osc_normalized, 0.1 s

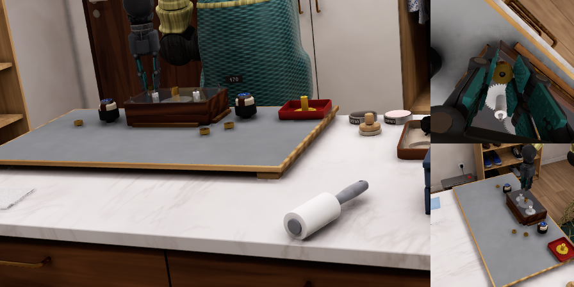R 617 -140 121, 1 0 -100, -23 97 -1, 22. Camera 2530 616 540, -91 -28 -29, -25 96 -13

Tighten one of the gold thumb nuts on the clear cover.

[0.000, 0.000, 0.000, 0.000, 0.000, 0.000, 0.35]
